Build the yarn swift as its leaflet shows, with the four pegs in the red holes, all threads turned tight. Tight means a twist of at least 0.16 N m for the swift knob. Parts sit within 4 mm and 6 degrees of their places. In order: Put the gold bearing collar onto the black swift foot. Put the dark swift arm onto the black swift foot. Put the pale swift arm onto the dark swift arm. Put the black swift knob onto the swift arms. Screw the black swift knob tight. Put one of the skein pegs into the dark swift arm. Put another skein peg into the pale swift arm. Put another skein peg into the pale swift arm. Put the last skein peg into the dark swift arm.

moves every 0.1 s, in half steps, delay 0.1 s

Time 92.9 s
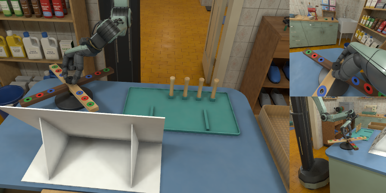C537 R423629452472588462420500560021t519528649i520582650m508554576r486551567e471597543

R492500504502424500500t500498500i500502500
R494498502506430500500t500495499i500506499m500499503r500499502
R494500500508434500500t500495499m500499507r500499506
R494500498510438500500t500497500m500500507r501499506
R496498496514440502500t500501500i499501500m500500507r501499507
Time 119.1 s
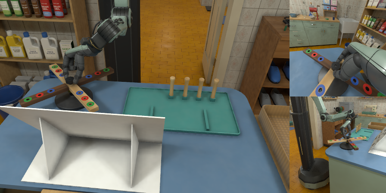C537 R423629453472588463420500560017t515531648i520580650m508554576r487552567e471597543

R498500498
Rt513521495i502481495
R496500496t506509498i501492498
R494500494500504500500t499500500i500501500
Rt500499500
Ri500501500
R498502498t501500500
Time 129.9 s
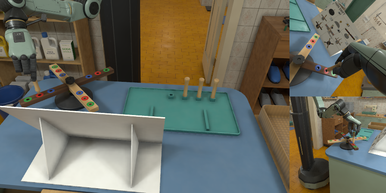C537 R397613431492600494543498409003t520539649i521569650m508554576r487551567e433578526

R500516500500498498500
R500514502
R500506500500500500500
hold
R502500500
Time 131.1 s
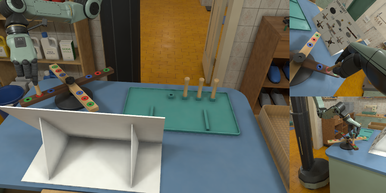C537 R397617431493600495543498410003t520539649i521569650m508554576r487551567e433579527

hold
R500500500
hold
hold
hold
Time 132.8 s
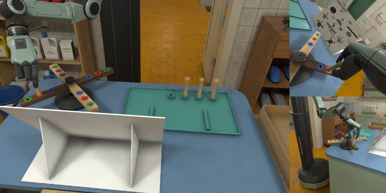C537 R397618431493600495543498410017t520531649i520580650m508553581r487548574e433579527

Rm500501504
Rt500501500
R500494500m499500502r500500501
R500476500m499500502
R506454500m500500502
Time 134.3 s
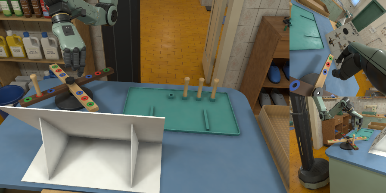C537 R444609436489599490558499419016t520531649i520581650m508552589r487548580e457592535

R620518512498484504500
R620516514498482502500
R620514514496482502500
R620512514496482502500
R620508514496482502500
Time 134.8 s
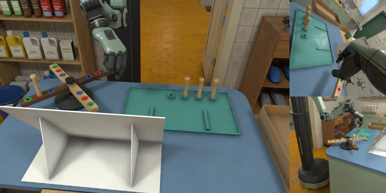C537 R478614439487598486571499430016t520531649i520581650m508552589r487548580e470596541

R620508516498482502500
R620504514496482502500
R620500514496482502500
R620498514496482502500
R620498514496482502500
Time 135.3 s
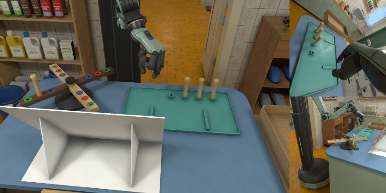C537 R508615442486597481581500441016t520531649i520581650m508552589r487548580e478597543

R620496514496482500500
R620494514496484500500
R620494514496484502500
R620494514496484500500
R620498514496486500500
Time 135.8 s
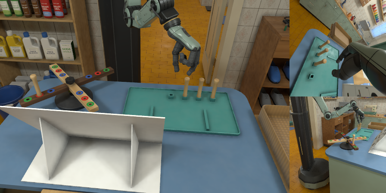C537 R542614445487596475589501455016t520531649i520581650m508552589r487548580e490594540

R616502514496488500500
R604508511498490500500
R586514509498492498500
R554522505498494498500
R524528502
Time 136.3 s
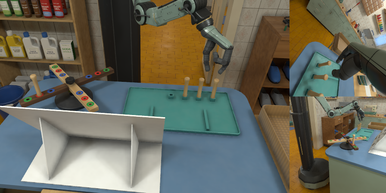C537 R572616449488595472594501465016t520531649i520581650m508552589r487548580e503589537

R506516500
R500504500
hold
hold
R498520498
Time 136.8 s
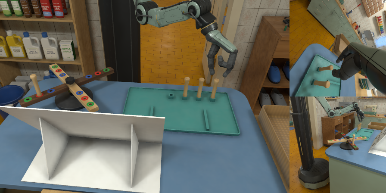C537 R575619449489595471594500466016t520531649i520581650m508552589r487548580e504589538

R496542498
R498552500
R500554500
R500544502
R500528502
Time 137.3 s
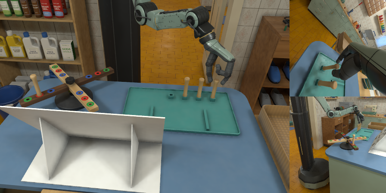C537 R575631449489595472594501466016t520531649i520581650m508552589r487548580e502591540

R500514500
hold
hold
hold
Rt500504500i500495500
Rt500507500i501491500
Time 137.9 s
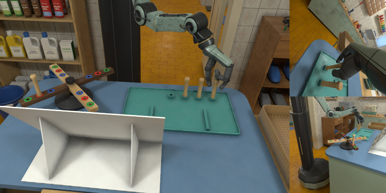C537 R575634449489595471594500466016t520532649i520581650m508552589r487548580e502591540

Rt500510500i501493500
Rt500505500i501493500
Rt499505500i500495500
Rt500502499i500496499
Rt501506498i501494498m500500498r500500498
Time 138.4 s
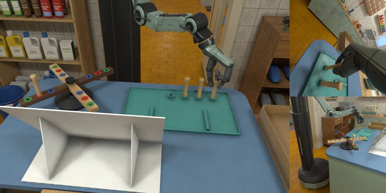C537 R575634449489595471594500466004t520539649i521572651m508553589r487548580e502591540

Rt502510496i502490496m500500496r500500496
Rt501511497
Rt501512497i502489497m500500496r500500496
R500496500m500500496r500500497
R500486500t501511497m500500496r500500497
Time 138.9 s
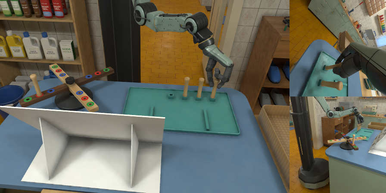C537 R575634449489595471594500466002t520541648i522571650m508553585r487548575e502591540

R500472500i501489496m500500496r500501497
R498454500
R494438500500502500500m500500496r500501497
R482418502500506500500
R466404506500508500500m500501497r500501497
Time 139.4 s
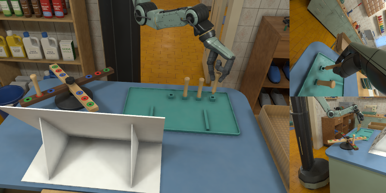C537 R575624449490595471594500466002t520541648i521571650m508553579r487550571e503591539

R440408511500510500500
R416422515502512502500
R396442517502512502500m500500499r500501499
R384462516502512502500
R380482518502514502500
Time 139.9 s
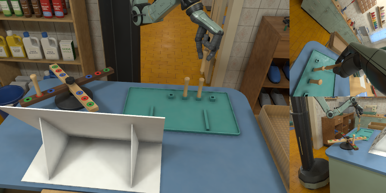C537 R553601453487595472590499456002t520541648i521571650m508554576r487551567e495594541

R378494520502514502500
R378504520502514502500
R378512520500514502500
R378518520500516502500
R378522520502516502500
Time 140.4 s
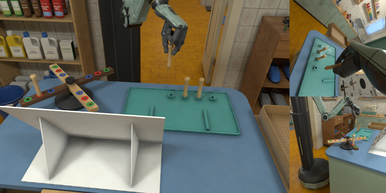C537 R523600458485595473584498446002t520541648i521571650m508554576r487551567e483599549

R380524520502516502500
R380524520500516502500
R380524520500516502500
R378522520502516502500
R378520518502516502500
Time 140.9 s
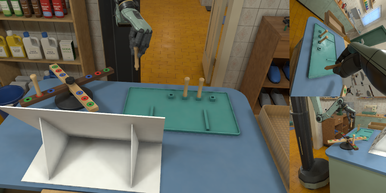C537 R489606464481595476575498434002t520541648i521571650m508554576r487551567e473603562

R378520518500516502500
R378518520500514502500
R378512520500514502500
R378508518500516502500
R378506516502514502500
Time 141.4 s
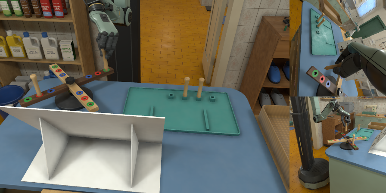C537 R455610470478595478566498425002t520541648i521571650m508554576r487551567e469603568

R376498516502514502500
R376488516500514502500
R380474516500512502500
R386466514502510502500
R396478513502510502500
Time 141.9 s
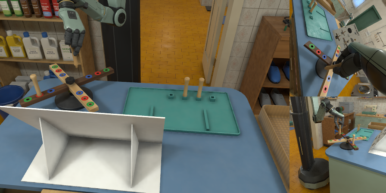C537 R419606475476595481555497417002t520541648i521571650m508554576r487551567e455601561

R412498509502508502500
R446520505500506502500
R480532502
R498524502
hold
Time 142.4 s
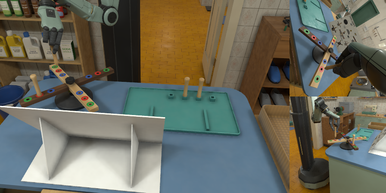C537 R403609477475595482551498414002t520541648i521571650m508554576r487551567e450599560

hold
hold
R498514500
R500526500
R500524500
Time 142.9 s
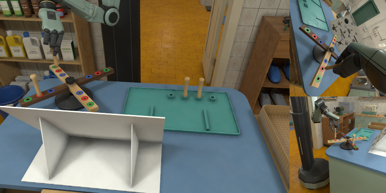C537 R403611477474595483551498414002t520541648i521571650m508554576r487551567e451600561

R500516500
R500514502
R500514502
R500508500
hold
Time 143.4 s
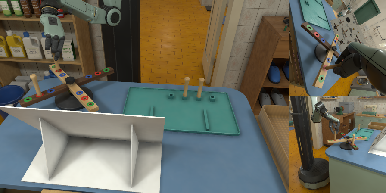C537 R403616477474595483551498414002t520541648i521571650m508554576r487551567e453601563

hold
R500504500
R500508500
R500510500
R500508500
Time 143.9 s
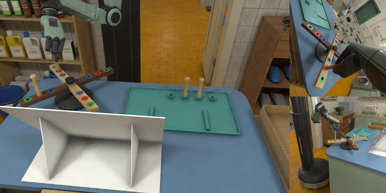C537 R403618477474595483551498414002t520541648i521571650m508554576r487551567e454601563

R500506500
hold
hold
hold
Rt501505499i501494499
R502498500t500501500i500499500
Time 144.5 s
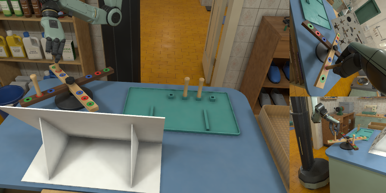C537 R403619477474595482551498414002t520541649i521571650m508554576r487551567e454601563

Rt500499500i500501500
hold
Rt500499500
Rt500499500i500501500
Rt500495500i499505500m500500501r500500501
Rt500491499i499509499m500500502r500498506
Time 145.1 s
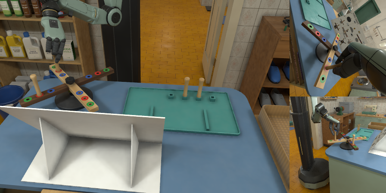C537 R403618477474595482551498414006t519539649i521573651m508554576r487551567e454601563

Rt500493500m500499508r500497508
Ri499504500m500499506r500497508
Rm500499508r500499506
Rm500500506r500500504
Ri500499500m500500506
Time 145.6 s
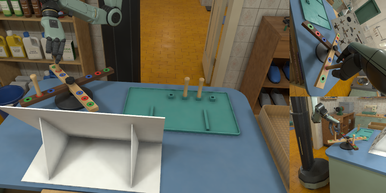C537 R403618477474595482551498414017t519531649i520582650m508552585r487548578e454601563

Rm500500503
R500486500m500500502r500500501
R500464500
R510446498
R532436494500496498500
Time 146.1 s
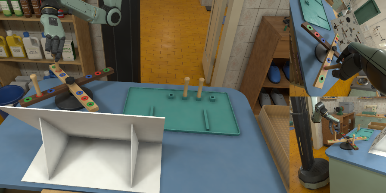C537 R403615477474595482551498414017t519531649i520581650m508552589r487548580e453600562

R564450491502494500500
R600482483502490500500
R620508480500488500500
R624518480500486500500
R624522482500484498500
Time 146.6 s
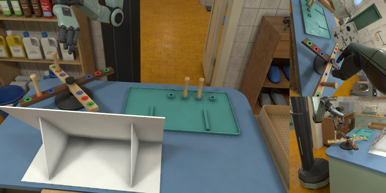C537 R427606473475595481558499418017t519531649i520581650m508552590r487548580e461602563

R622524482500484498500
R622524480500482498500
R622522480500482498500
R624520480498482498500
R624516480498480498500
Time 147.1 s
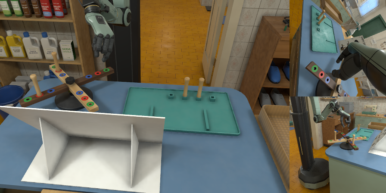C537 R458612468477595479569500427017t519531649i520581650m508552590r487548580e469603567

R624512480500480498500
R624510480500480498500
R624508480500480498500
R624502478498480498500
R624500478498482498500
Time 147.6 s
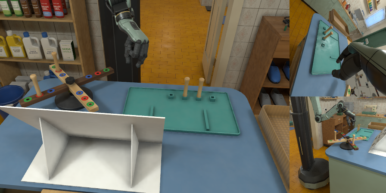C537 R493615462481595475581501441017t519531649i520581650m508552590r487548580e474603564

R626496480500482498500
R626494480500482498500
R624492478500482498500
R624494478500484498500
R626496478498484498500
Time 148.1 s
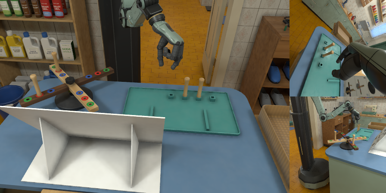C537 R531614455485595473590501456017t519531649i520581650m508552590r487548580e486598549

R618502480498486498500
R606508482500490496500
R580518485500492496500
R546528491498494498500
R518524496
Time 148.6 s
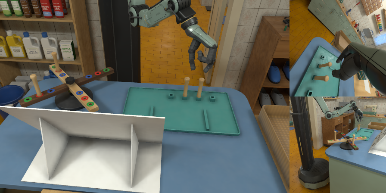C537 R558616451488595472594501465017t519531649i520581650m508552590r487548580e495594542

R504512498
hold
hold
hold
R500520500
